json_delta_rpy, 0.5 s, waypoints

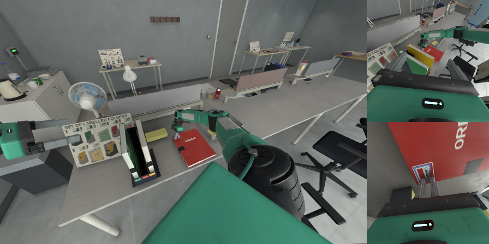R 644 -532 44, 1 31 -95, -93 35 10, 14. L 576 -22 520, 4 -93 -36, -100 -5 2, 110. Base. Camera 115 -64 791, 52 -56 -64, -73 -68 0

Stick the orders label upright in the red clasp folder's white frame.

{"right": {"position": {"x": -2.1, "y": 0.4, "z": -5.4}, "rotation": {"roll": 0.0, "pitch": -0.1, "yaw": 0.0}}, "left": {"position": {"x": -0.5, "y": 0.5, "z": 0.2}, "rotation": {"roll": -0.1, "pitch": -0.1, "yaw": 0.0}}}
